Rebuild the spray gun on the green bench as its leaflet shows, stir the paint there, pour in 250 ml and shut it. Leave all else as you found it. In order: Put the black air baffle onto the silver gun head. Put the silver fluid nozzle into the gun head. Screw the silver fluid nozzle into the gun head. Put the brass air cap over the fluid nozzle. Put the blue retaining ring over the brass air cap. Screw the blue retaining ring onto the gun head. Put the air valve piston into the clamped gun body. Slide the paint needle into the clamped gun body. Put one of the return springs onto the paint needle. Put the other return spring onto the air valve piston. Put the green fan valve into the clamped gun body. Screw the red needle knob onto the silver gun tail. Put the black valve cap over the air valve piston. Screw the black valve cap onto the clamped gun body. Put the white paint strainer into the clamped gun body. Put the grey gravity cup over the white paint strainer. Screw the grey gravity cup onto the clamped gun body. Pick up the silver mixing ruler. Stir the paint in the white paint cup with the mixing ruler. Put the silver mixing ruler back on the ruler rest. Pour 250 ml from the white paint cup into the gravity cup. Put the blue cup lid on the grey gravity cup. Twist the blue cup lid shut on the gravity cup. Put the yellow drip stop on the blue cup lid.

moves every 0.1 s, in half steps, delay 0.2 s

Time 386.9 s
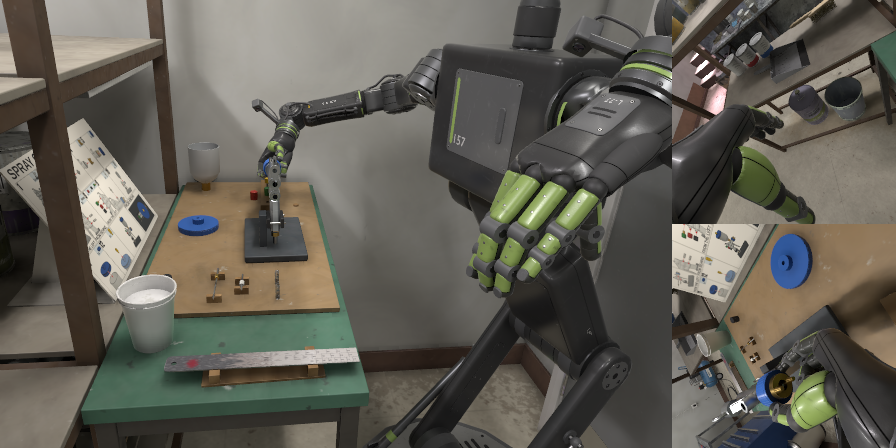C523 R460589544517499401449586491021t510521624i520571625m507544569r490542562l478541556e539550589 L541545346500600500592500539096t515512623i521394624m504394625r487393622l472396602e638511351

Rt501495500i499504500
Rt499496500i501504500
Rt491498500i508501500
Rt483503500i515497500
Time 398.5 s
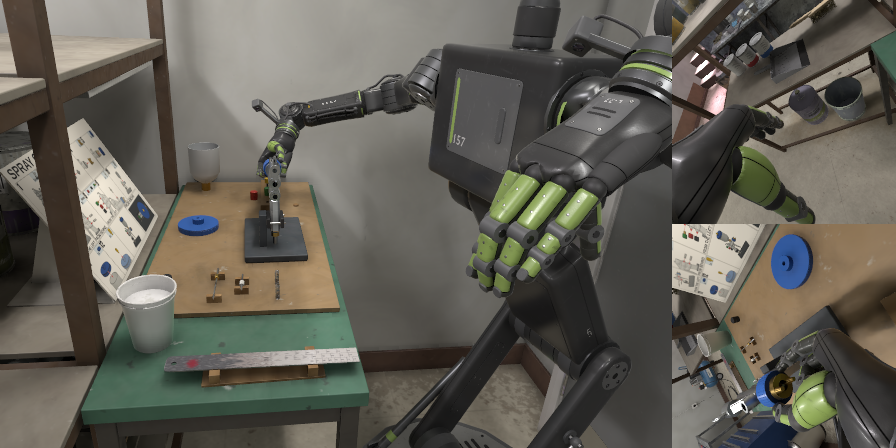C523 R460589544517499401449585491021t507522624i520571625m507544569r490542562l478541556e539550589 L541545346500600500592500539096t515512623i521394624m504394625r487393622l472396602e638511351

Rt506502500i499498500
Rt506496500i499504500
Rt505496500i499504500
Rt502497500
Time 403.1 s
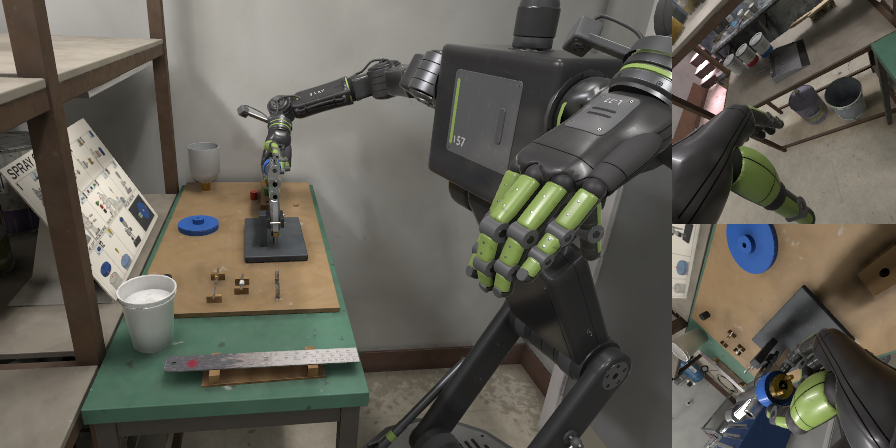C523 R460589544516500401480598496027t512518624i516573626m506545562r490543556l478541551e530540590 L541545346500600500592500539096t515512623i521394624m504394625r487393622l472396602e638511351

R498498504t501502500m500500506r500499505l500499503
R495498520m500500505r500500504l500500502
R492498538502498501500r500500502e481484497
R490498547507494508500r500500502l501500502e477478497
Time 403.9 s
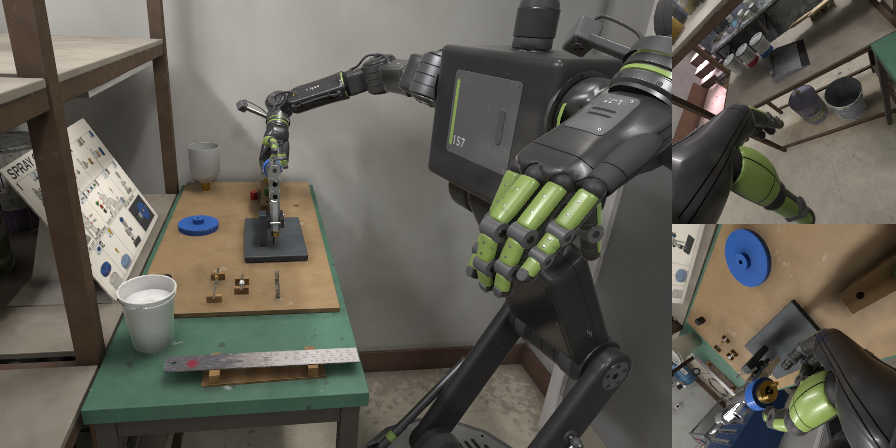C523 R458589552519504402477597499032t515514624i515579626m506543574r490541565l478539558e526537589 L541545346500600500592500539096t515512623i521394624m504394625r487393622l472396602e638511351

R504474493536466540500
R504470493536466540500
R504468491535464542500
R503466490535464542500
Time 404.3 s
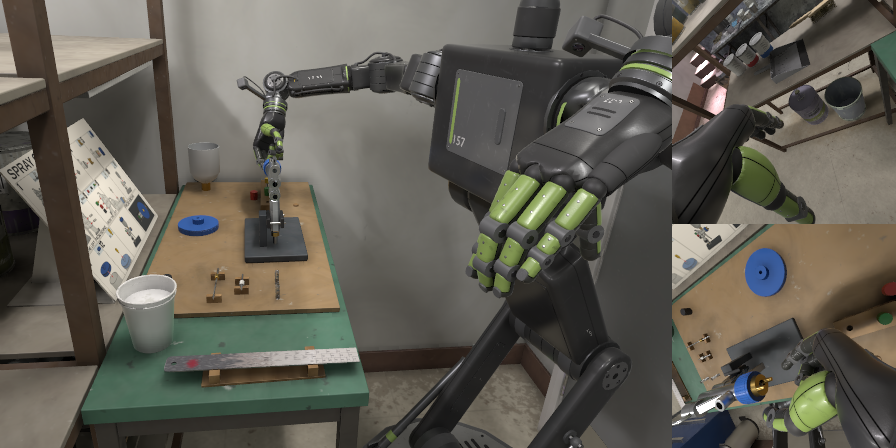C523 R459585554537537415447584513032t515514624i515579626m506543574r490541566l478539560e530537590 L541545346500600500592500539096t515512623i521394624m504394625r487393622l472396602e638511351

R502464492536466540500
R502462492534466539500e517510502
R500460491534466539500e515514501
R500456491533466541500
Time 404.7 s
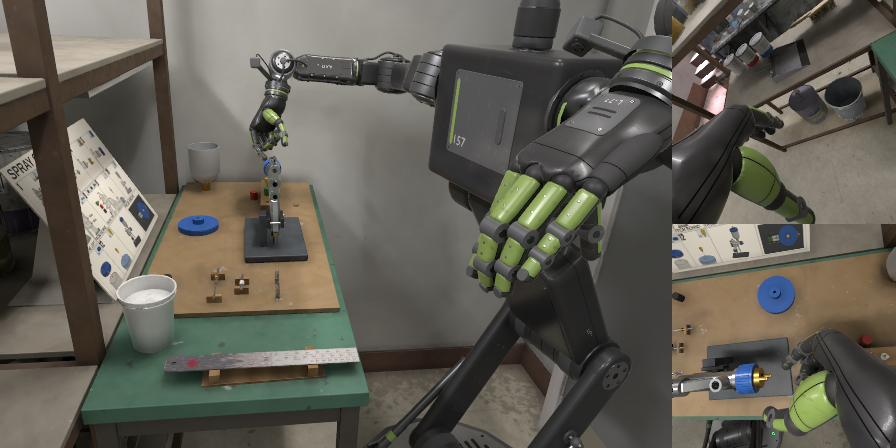C523 R460580554540569440421559515032t515514624i515579626m506543574r490541566l478539560e535538591 L541545346500600500592500539096t515512623i521394624m504394625r487393622l472396602e638511351

R500454491534466539500
R498452490534466539500
R497454492532466538500
R496460494527472531500
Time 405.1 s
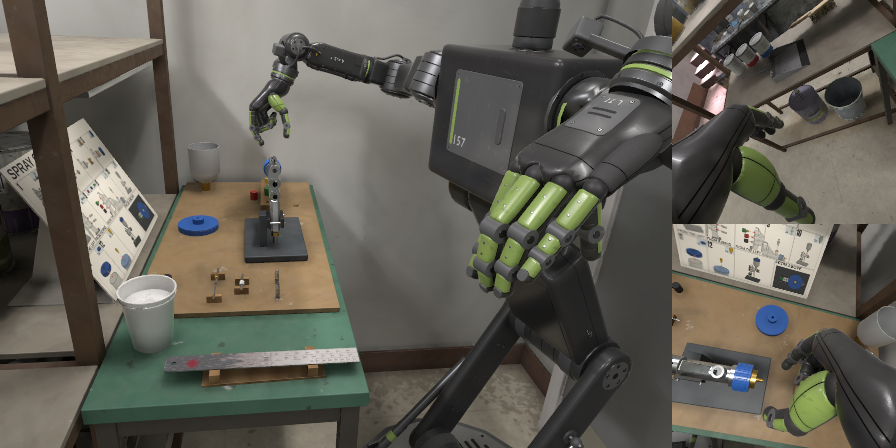C523 R460571553527591470405530504032t515514624i515579626m506543574r490541566l478539560e539540591 L541545346500600500592500539096t515512623i521394624m504394625r487393622l472396602e638511351

R498468495522478524500
R498478495515484519500
R499486497511490514500e505510498
R499492497505494507500
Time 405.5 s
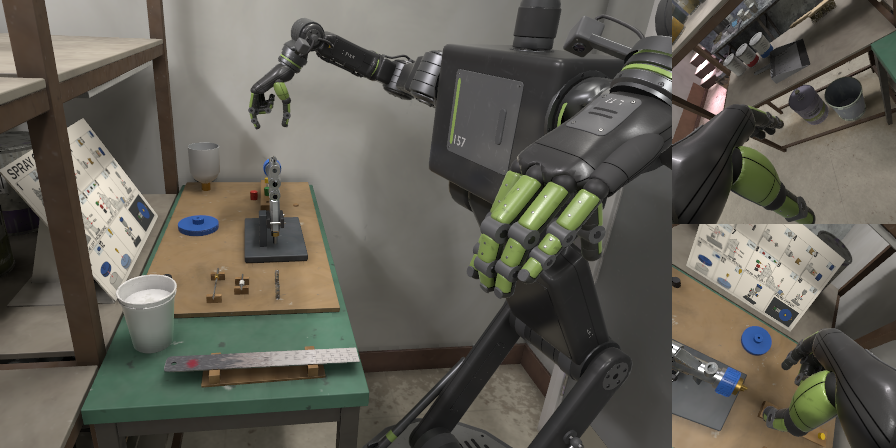C523 R458563553508600494401507487032t515514624i515579626m506543574r490541566l478539560e541540592 L541545346500600500592500539096t515512623i521394624m504394625r487393622l472396602e638511351

hold
hold
hold
hold
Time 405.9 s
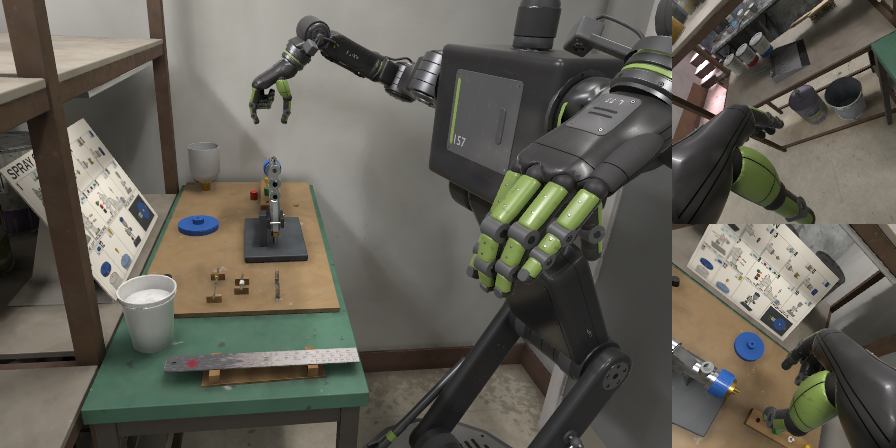C523 R458561553501600499402501482032t515514624i515579626m506543574r490541566l478539560e542542591 L541545346500600500592500539096t515512623i521394624m504394625r487393622l472396602e638511351

hold
Rt500498501i500504501
Rt500490501i500513501
Rt500481500i500520499
Rt501478498i501520497
Rt501484497i501513497
hold
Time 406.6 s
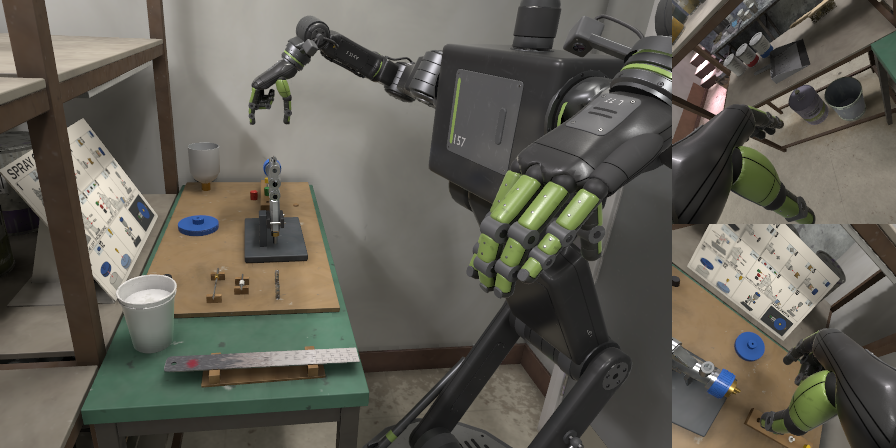C523 R458561553501600499402501482049t514504625i515592626m506543574r490541566l478539560e542542592 L541545346500600500592500539096t515512623i521394624m504394625r487393622l472396602e638511351

Rt500497499
hold
hold
hold
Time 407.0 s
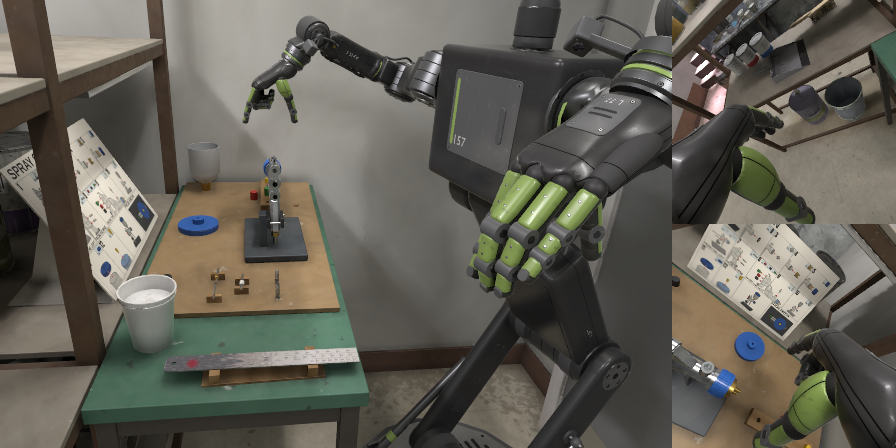C523 R458561553501600499402501482071t515488623i516605624m506543574r490541566l478539560e542542592 L541545346500600500592500539096t515512623i521394624m504394625r487393622l472396602e638511351

B497507494
B491519483
R504496496 B484533470
B480544460
B477551454
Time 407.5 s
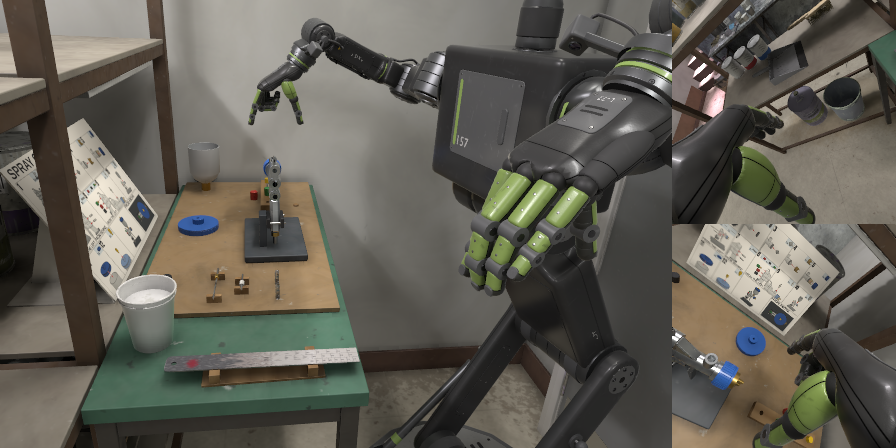C523 R463563554502600499401502486072t515488623i516605624m506543574r490541566l478539560e548542590 L540545345501600500593499536096t515512623i521394624m504394625r487393622l472396602e638511347

R504494496502500501500 B477552453
B479548457
B483539465
B488526476
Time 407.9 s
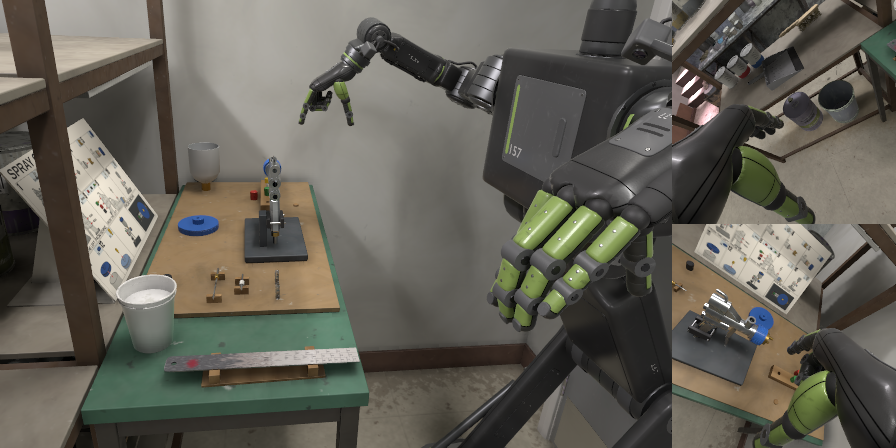C523 R492561551501600499400501497072t515488623i516605624m506543574r490541566l478539560e580541577 L543546334500600501597500525096t515512623i521394624m504394625r487393622l472396602e639511325

B495511489
hold
hold
hold
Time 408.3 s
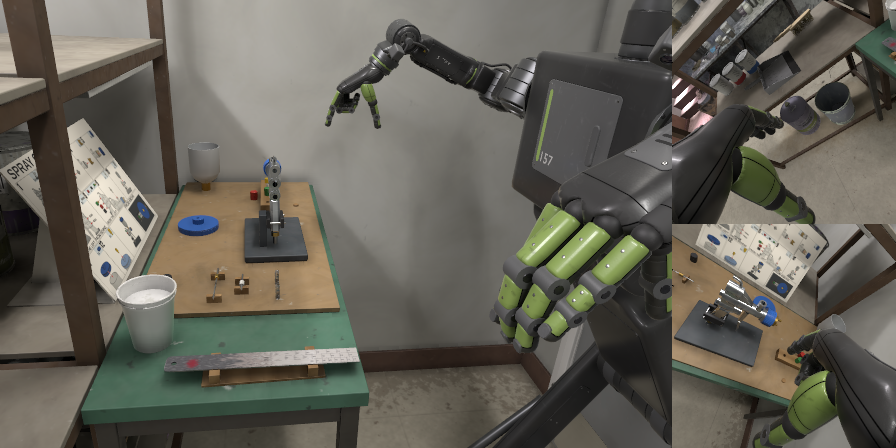C523 R508561548501600500400501505072t515488623i516605624m506543574r490541566l478539560e598541568 L542546328500600501598500517096t515512623i521394624m504394625r487393622l472396602e636511311

hold
hold
hold
hold
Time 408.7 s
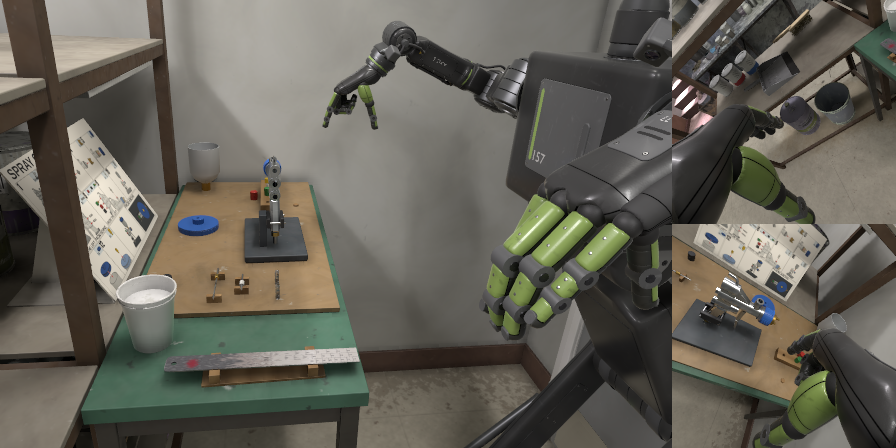C523 R506562550501600499400501505072t515488623i516605624m506543574r490541566l478539560e597541568 L541545330500600500598500517096t515512623i521394624m504394625r487393622l472396602e637511312

hold
hold
hold
hold
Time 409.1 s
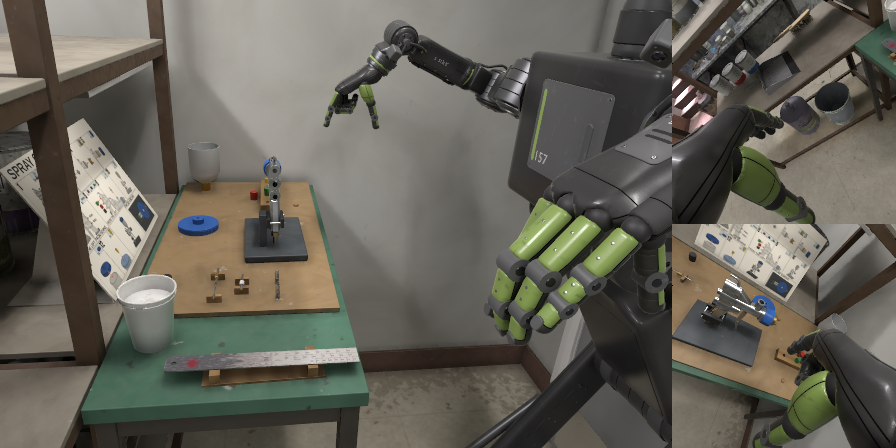C523 R507561549501600499400501505072t515488623i516605624m506543574r490541566l478539560e598541568 L542545329500600500598500517096t515512623i521394624m504394625r487393622l472396602e637511312

hold
hold
hold
hold
hold
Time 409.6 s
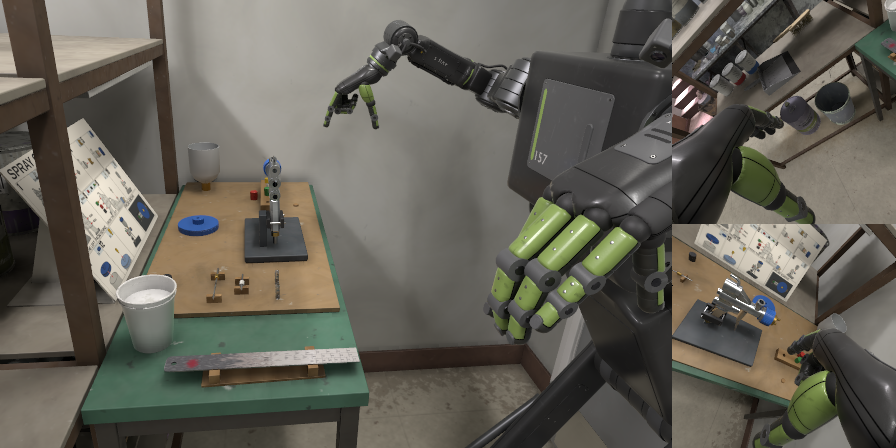C523 R507561549501600499400501505072t515488623i516605624m506543574r490541566l478539560e598541568 L542545329500600500598500517096t515512623i521394624m504394625r487393622l472396602e637511312

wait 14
R493502479498498499500t500506502i499495502
R486508455496496500500t500516501i499482497
R477514433496494500500t500516498i500483497
R470520416496496500500t500512496i500488493
R463528399494496499500t500509491i501488485
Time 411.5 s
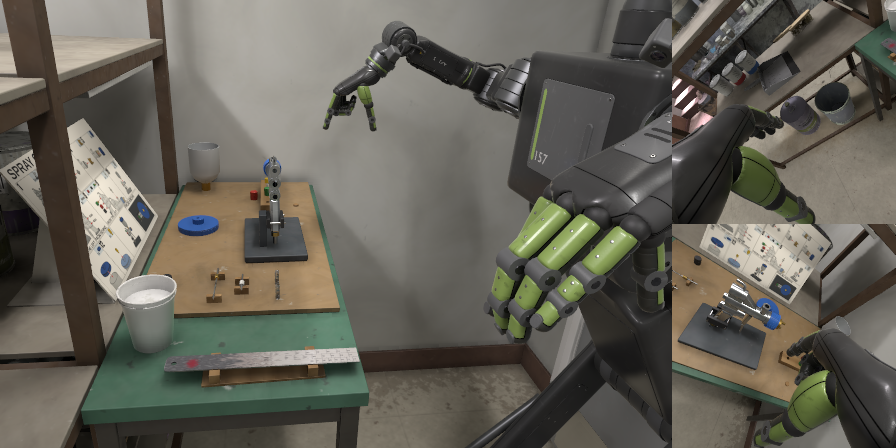C523 R505562545502600498400502503061t515494624i515597625m506543574r490541566l478539560e596540569 L542545329500600500598500517096t515512623i521394624m504394625r487393622l472396602e637511312

R457534387493494501500t501511485i501489487
R454540386495494502500t501511487i502491491
R452546389496496500500t501511492i501491498
R448552394496496500500t501509497i502488500
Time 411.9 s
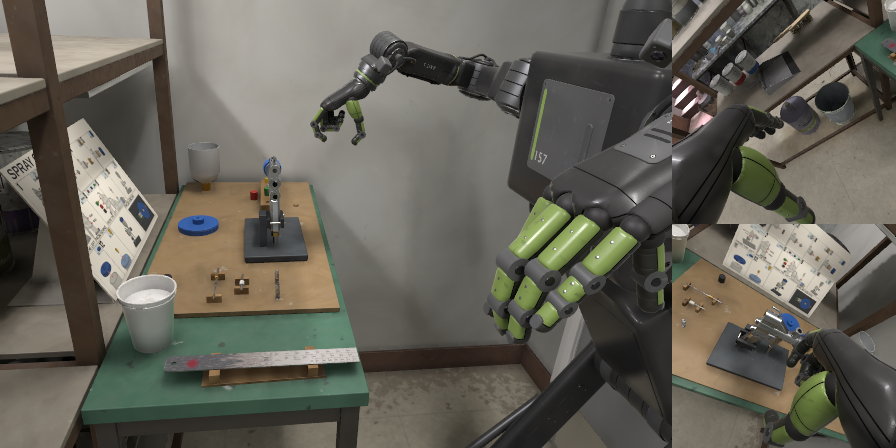C523 R498568524502600494400502499033t516512615i516577610m506543574r490541566l478539560e583534570 L542545329500600500598500517096t515512623i521394624m504394625r487393622l472396602e637511312

R443556398497494501500t501511499i501488500
R437562406497494501500i501495500e385478457
R433568415497496501500t500506500i500497500e388482447
R426572428498496504500t500504500
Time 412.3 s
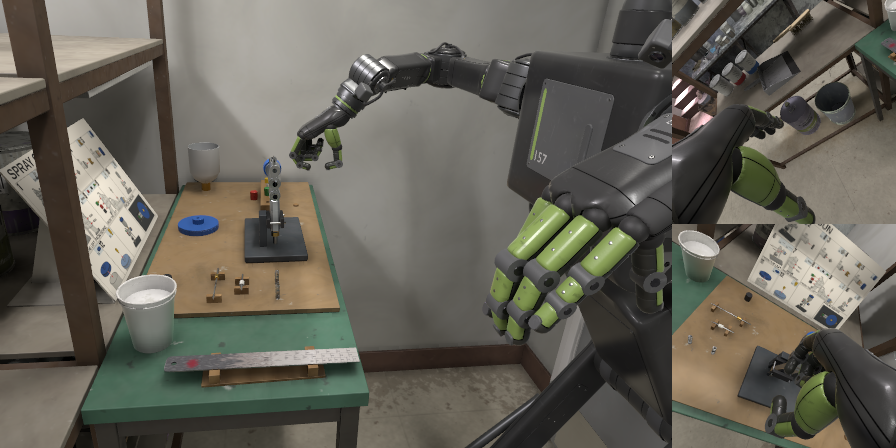C523 R487579501502600492400502495014t517525607i518564608m506543574r490541566l478539560e560528565 L541546329500600500598500517096t515512623i521394624m504394625r487393622l472396602e637511312

R421576439499494502500t500499498i501493497m500500499r500500499l501500499
R417578452499494502500t500499500i500499500m499500500l501500500
R416578463501494503500t500502499i500497499
R429570476503496504500t501510496i501492496m500500498r500500498l500500498
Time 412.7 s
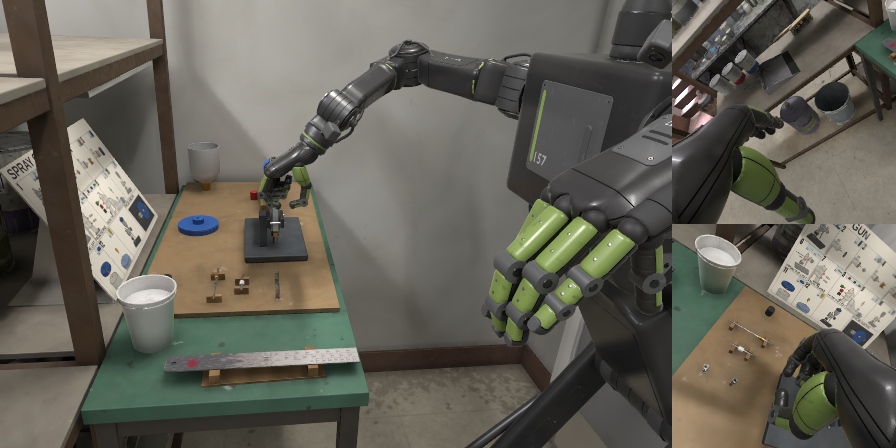C523 R471595484503600491400502491006t517531606i518560607m506543574r490541566l478539560e537527552 L541546329500600500598500517096t515512623i521394624m504394625r487393622l472396602e637511312

R444556486503496504500t500502499i500499499m501500500r500499500l500499500
R465542494t500500502i499504502m500500501l500500501
R483532498500498504500t500497503r500500501
R495518502
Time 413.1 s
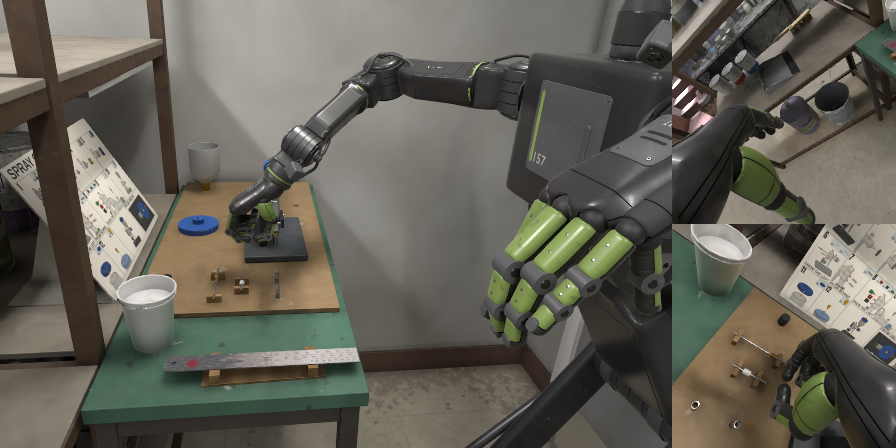C523 R458609477503600492401502488000t518536604i519554605m506543572r490541565l479539558e524533540 L541546329500600500598499517096t515512623i521394624m504394625r487393622l472396602e637511312

R498504504
R498498504500500500500
hold
R501498503
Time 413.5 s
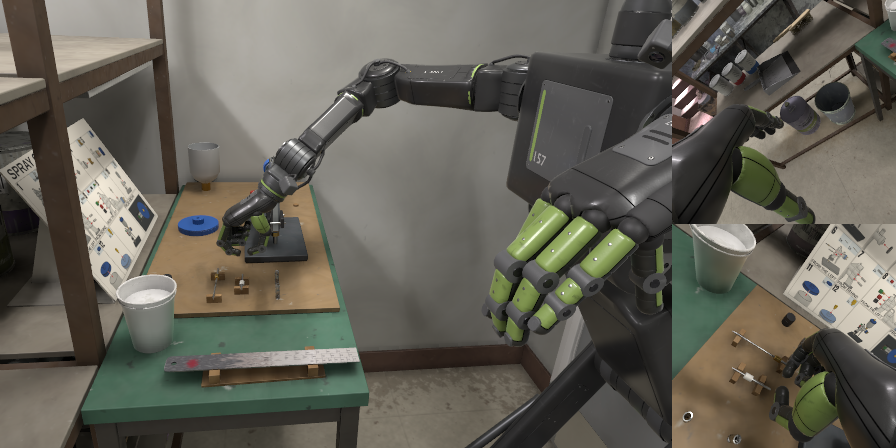C523 R454615476501600492401500486003t518533606i518560608m506543574r490540566l479539560e523536537 L541546329500600500598500517096t515512623i521394624m504394625r487393622l472396602e637511312

hold
hold
R503498504
R504498504
hold
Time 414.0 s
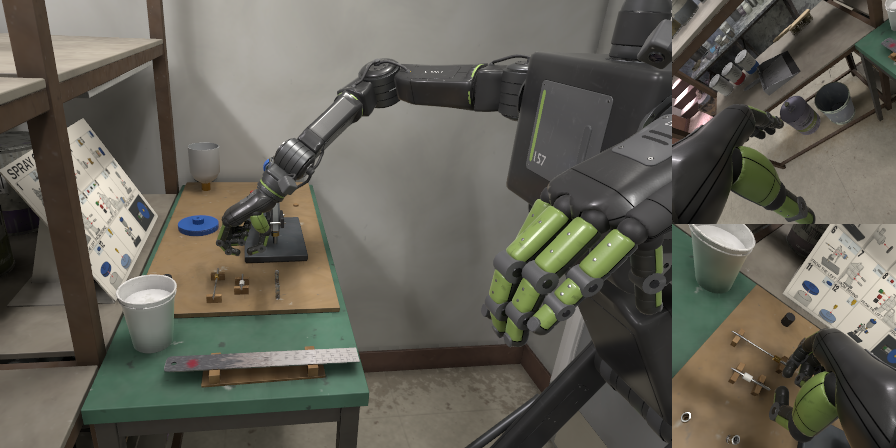C523 R454615477502600492401501486003t518533606i518560608m506543574r490540566l479539560e523536537 L541546329500600500598500517096t515512623i521394624m504394625r487393622l472396602e637511312

hold
hold
R499508502501502503500
R497520501502502505500
R498530499500502504500
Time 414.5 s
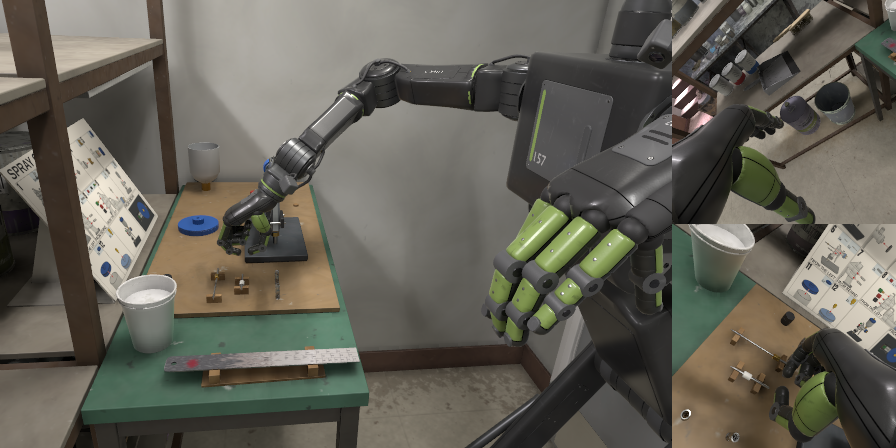C523 R454615477502600492401501486003t518533606i518560608m506543574r490540566l479539560e523536538 L541546329500600500598500517096t515512623i521394624m504394625r487393622l472396602e637511312

R498534499500502504500
R500530500
R501526498
R500520500
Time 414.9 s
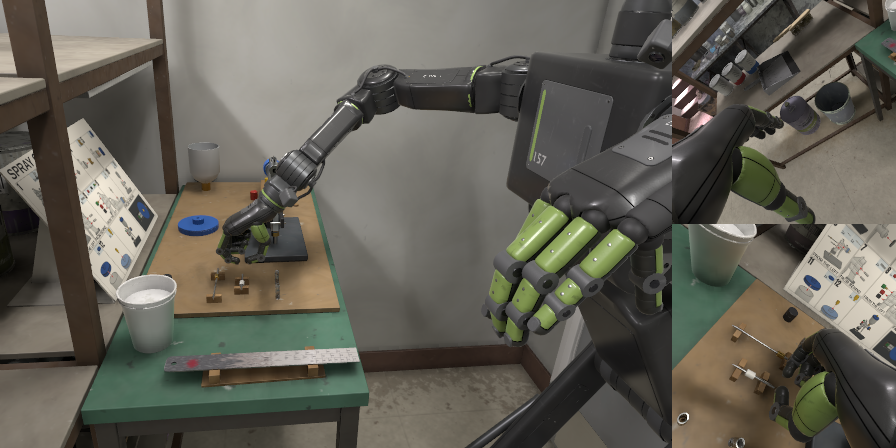C523 R453622477498600493401498488003t518533606i518560608m506543574r490540566l479539560e522540536 L541546329500600500598500517096t515512623i521394624m504394625r487393622l472396602e637511312

R500514500
R502506501
hold
hold
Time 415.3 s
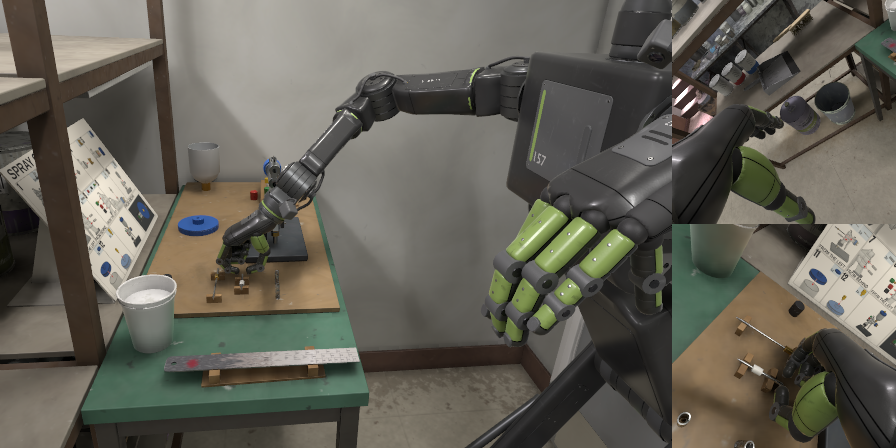C523 R453626476498600493401497488003t518533606i518560608m506543574r490540566l479539560e522543535 L541546329500600500598500517096t515512623i521394624m504394625r487393622l472396602e637511312

hold
Rt500505500i501495500
hold
Ri501495500
Ri501495500
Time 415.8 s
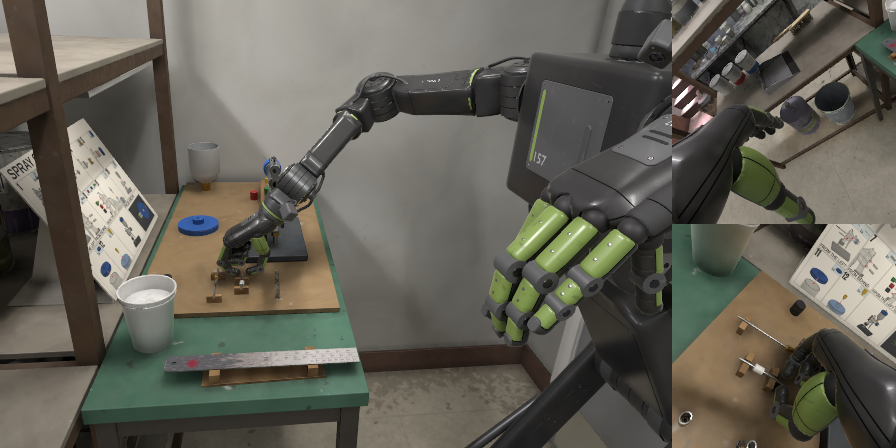C523 R453627476498600493401497488000t518536607i519558608m506543574r490540566l479539560e522543535 L541546329500600500598500517096t515512623i521394624m504394625r487393622l472396602e637511312

Rt500501500i500495500
Rt500497500i500499500
R502500501t500499499i500498498m500500499r500500499l500500499
Rt500501498i500497497m500500497r500500497l500500497
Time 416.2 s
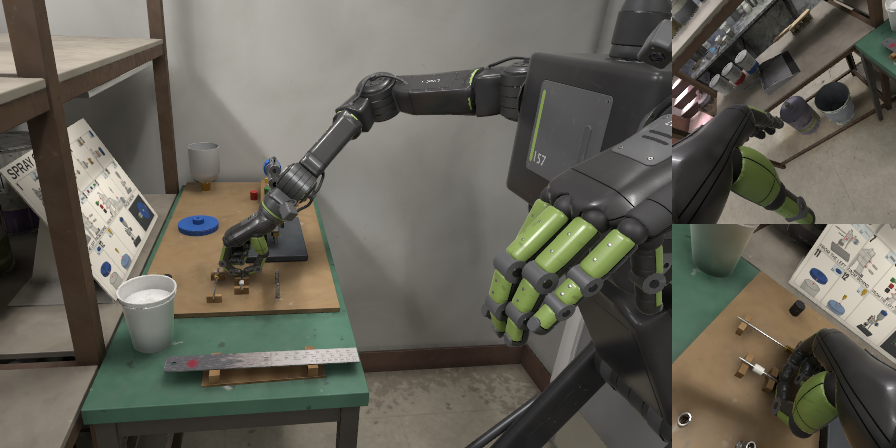C523 R453627476498600493401497488000t518538607i519554609m506543574r490540566l479539560e522543535 L541546329500600500598500517096t515512623i521394624m504394625r487393622l472396602e637511312

Rt500504498i501495497
Rm500500497r500500497l501500497
Rt500503499m500500497r500501498
Rt500501500i500499500m500500497r500501498l500501498
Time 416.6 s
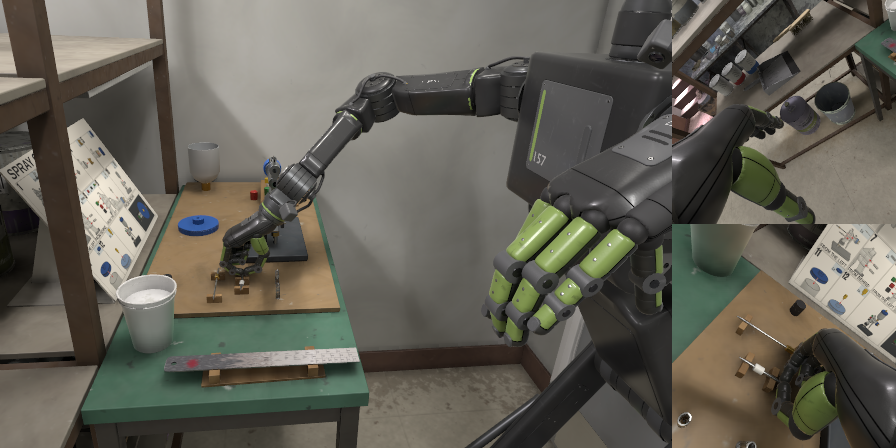C523 R453627476498600493401497488000t518538605i519551606m506543571r490540564l478539557e522543535 L541546329500600500598500517096t515512623i521394624m504394625r487393622l472396602e637511312

Rm500501498r500501498
hold
hold
hold
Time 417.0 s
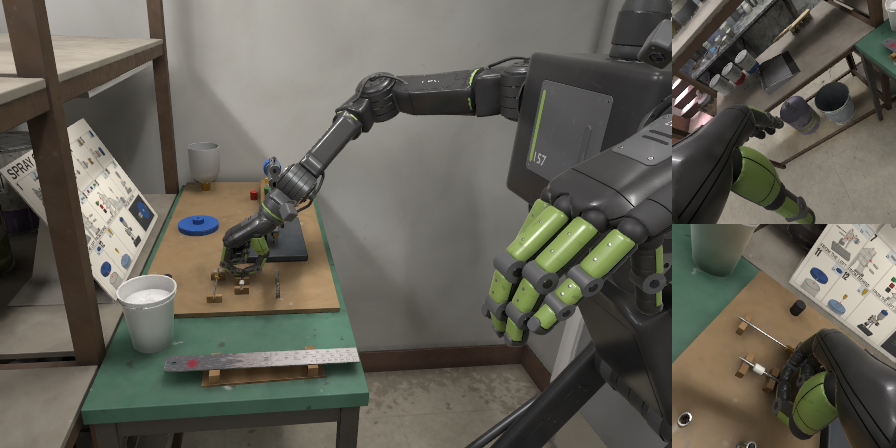C523 R453627476498600493401497488000t518539605i520551607m506544568r490541561l478540555e522543535 L541546329500600500598500517096t515512623i521394624m504394625r487393622l472396602e637511312

hold
hold
hold
hold
hold
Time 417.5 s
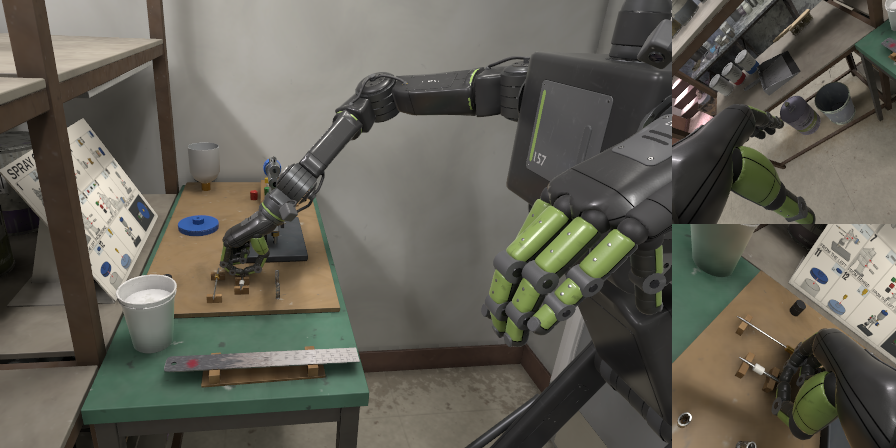C523 R453627476498600493401497488000t518539606i520551607m506544568r490541560l478540555e522543535 L541546329500600500598500517096t515512623i521394624m504394625r487393622l472396602e637511312

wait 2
R502478501
R504458502498502499500e504472511
R506450505489516499500e509474518
R510454512479530497500
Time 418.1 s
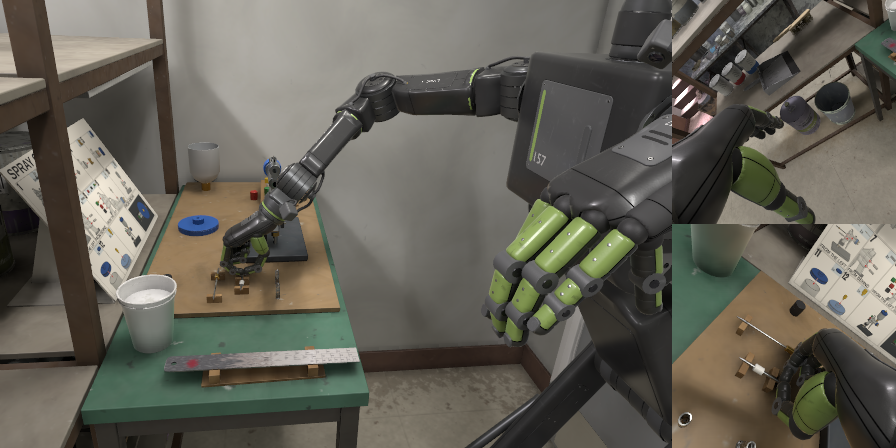C523 R453625476498600493401497488000t518539606i520551607m506544568r490541560l478540555e522542535 L541546329500600500598499517096t515512623i521394624m504394625r487393622l472396602e637511312

R516456517471540495500
R520454519467548495500
R522458520464550496500
R521462517464550496500
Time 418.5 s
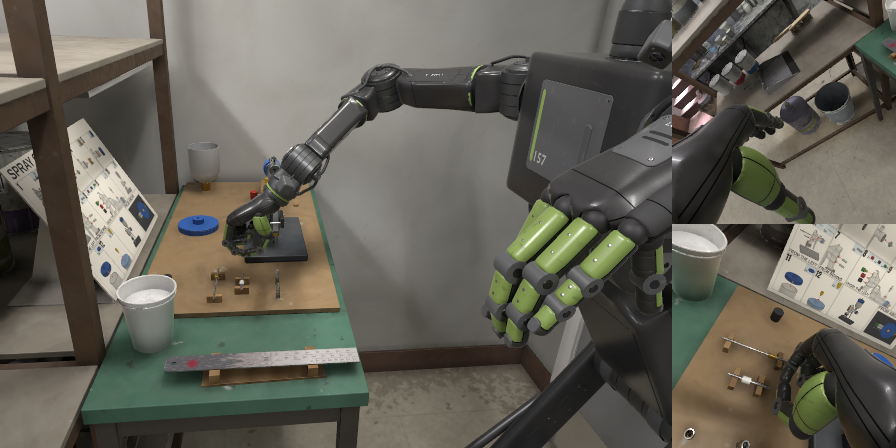C523 R455615478497598480400499507000t518539606i520551607m506544568r490541560l478540555e526538541 L541546329500600500598500517096t515512623i521394624m504394625r487393622l472396602e637511312

R521468517465550494500
R520474514465550494500
R519478512462550495500
R519480512462550495500
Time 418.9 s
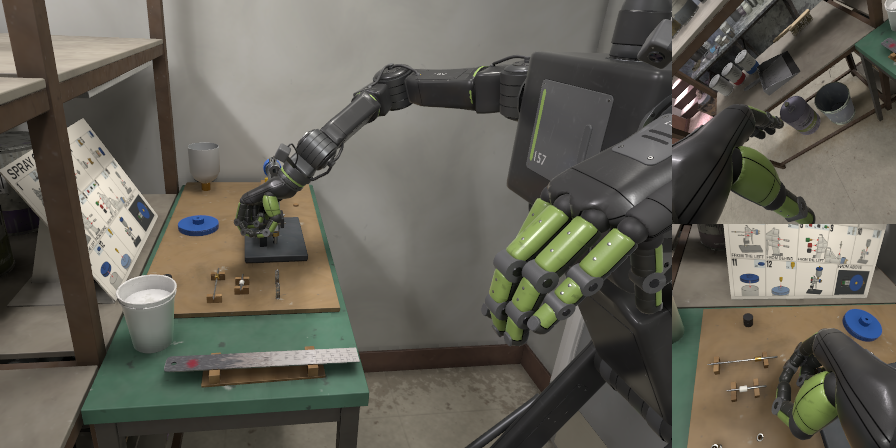C523 R459607481489590458410509543000t518539606i520551607m506544568r490541560l478540555e532539548 L541546329500600500598500517096t515512623i521394624m504394625r487393622l472396602e637511312

R520482510464550496500
R518486509465550494500
R518488509465550494500e512502508
R517490506465552494500e508502506
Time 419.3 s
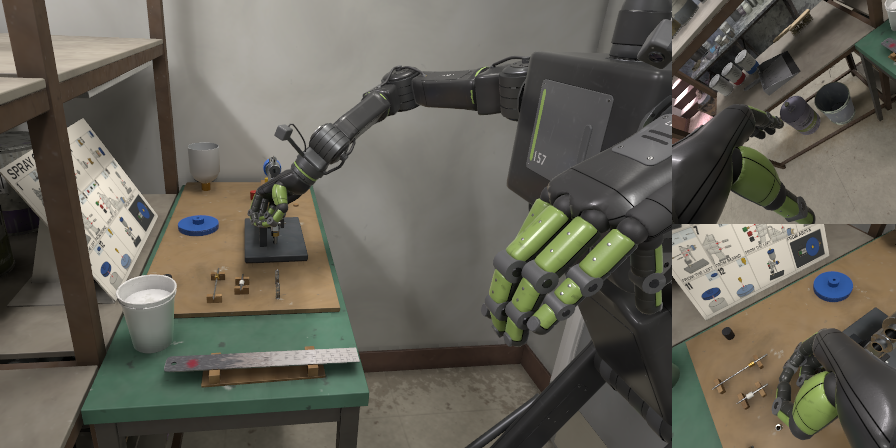C523 R461603482475578443429525566000t518539606i520551607m506544568r490541560l478540555e537541552 L541546329500600500598500517096t515512623i521394624m504394625r487393622l472396602e637511312

R515490505464552496500e505504503
R517494506464550496500
R517494506464550496500
R516494504464550496500
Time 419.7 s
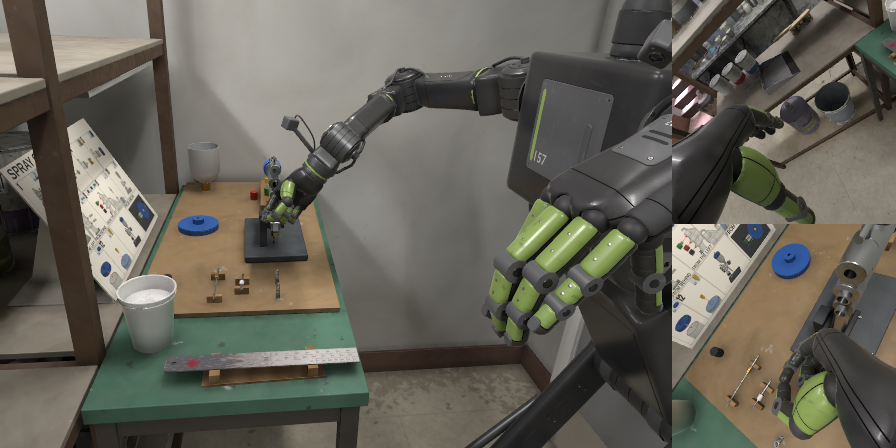C523 R464600483452562438462549578000t518539606i520551607m506544568r490541560l478540555e539542553 L541546329500600500598500517096t515512623i521394624m504394625r487393622l472396602e637511312

R516494504464550496500
R516494504463550493500
R515494505463550493500
R515494505464550496500
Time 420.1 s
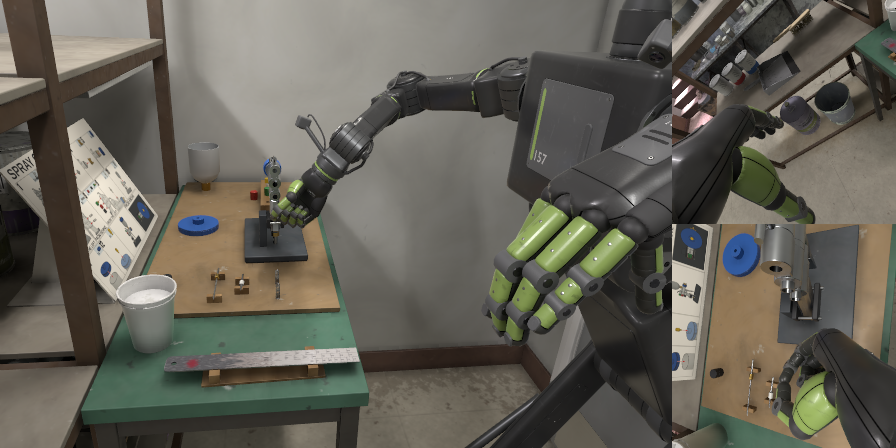C523 R467599484434550444488567573000t518539606i520551607m506544568r490541560l478540555e541544554 L541546329500600500598500517096t515512623i521394624m504394625r487393622l472396602e637511312

R515494505464550496500
R514492507464550496500
R513492509465550494500
R513492511467548495500e500498500
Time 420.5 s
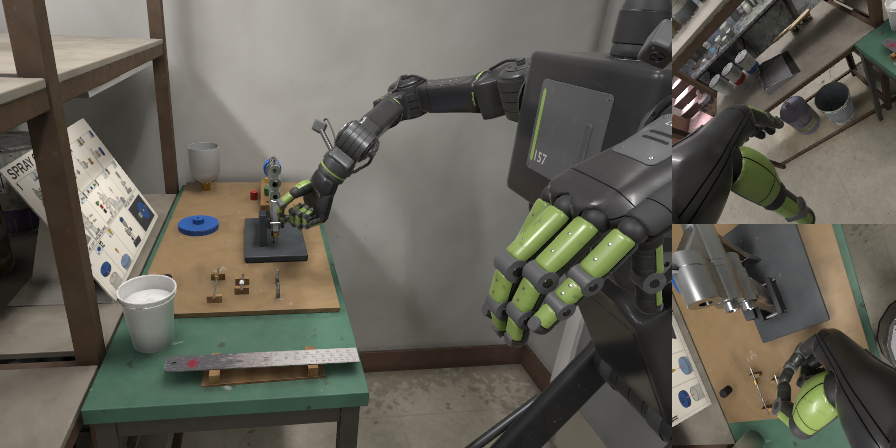C523 R470597486416538462518586548000t518539606i520551607m506544568r490541560l478540555e541546554 L541546329500600500598500517096t515512623i521394624m504394625r487393622l472396602e637511312

R509492509473540496500
R505494512479530497500
R503496513485520499500
R502498514489514499500
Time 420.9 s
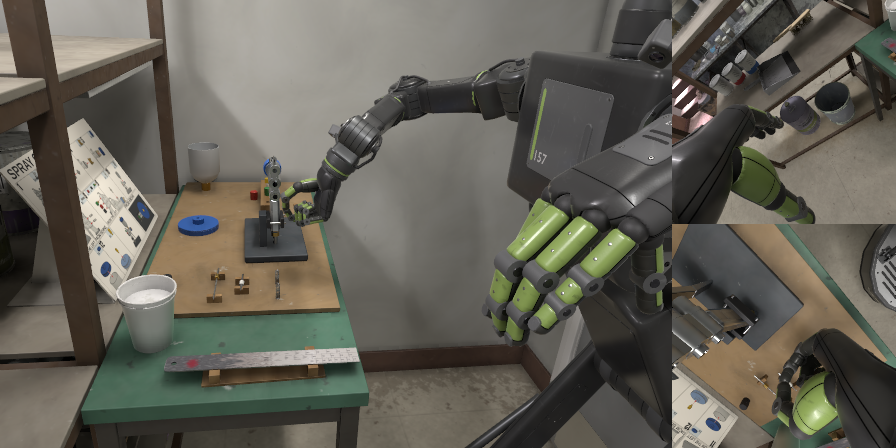C523 R471596489408535482532593520000t518539606i520551607m506544568r490541560l478540555e542546554 L541546329500600500598500517096t515512623i521394624m504394625r487393622l472396602e637511312

R500498509
R500498504
hold
hold
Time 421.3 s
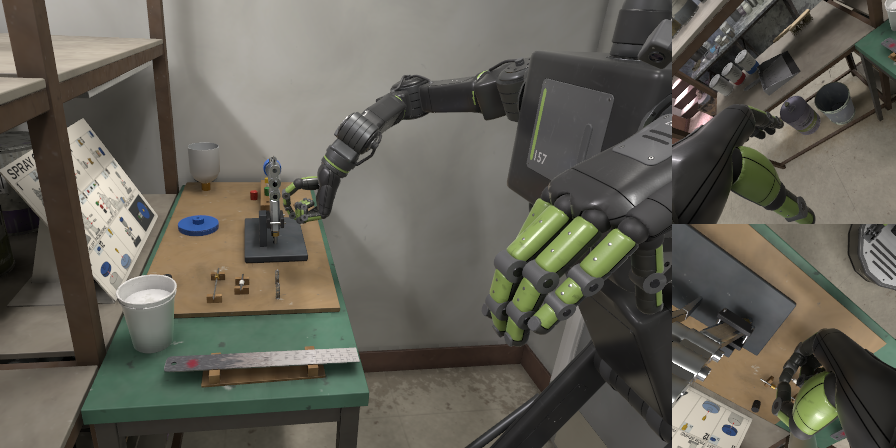C523 R472595491407535492535594506000t518539606i520551607m506544568r490541560l478540555e543546555 L541546329500600500598500517096t515512623i521394624m504394625r487393622l472396602e637511312

R500498500506492501500
R499500502513480502500t500499500i500501500m500500502r500500501l501499501
R498500504517470502500t500497501i499506501m500499504r500499503l501499503
R498500504523462503500t500495501i499509501m500499504r500498504l501498503
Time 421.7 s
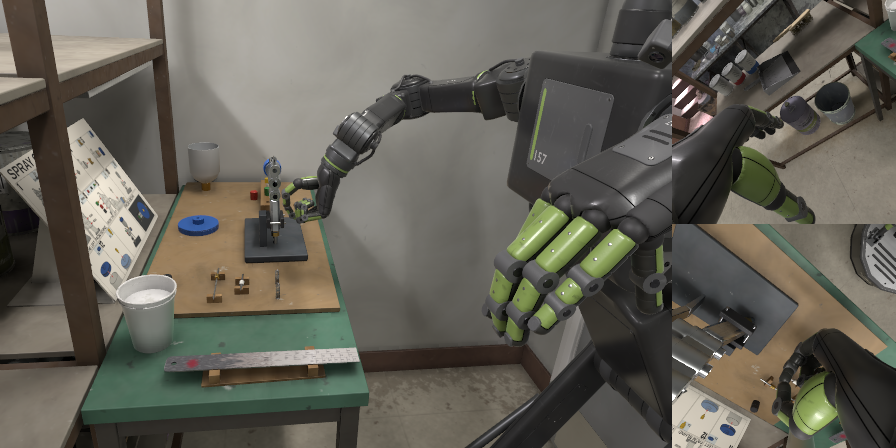C523 R472595491407535490534594508000t518539606i520551607m506544568r490541560l478540555e543546555 L541546329500600500598500517096t515512623i521394624m504394625r487393622l472396602e637511312

R496500503530454503500m500499504
R494502499531448504500i499505500m500500502r500500502l500500502
R492502498531446504500m500501502
R492502498534444503500r500501501
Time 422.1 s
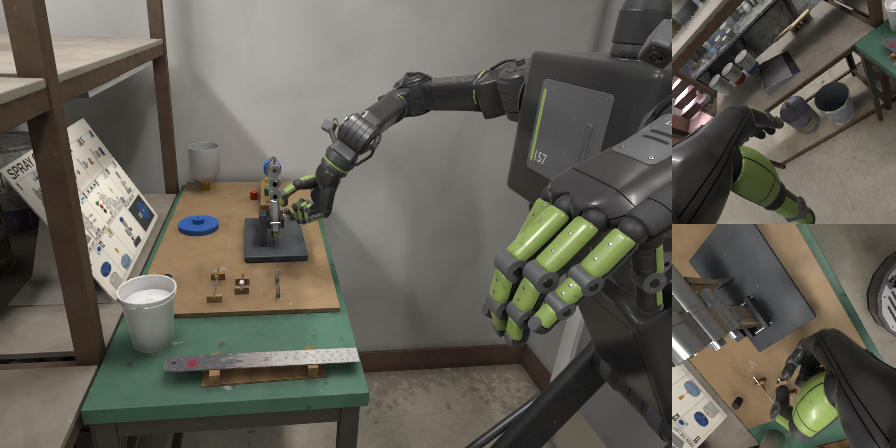C523 R471596491413537468525590537002t518534606i519559608m506543573r490539564l479538558e545544556 L541546329500600500598500517096t515512623i521394624m504394625r487393622l472396602e637511312

R489502499534444503500m500500501r500500501
R490504497533446505500
R489504495535446506500
R487504494535446506500
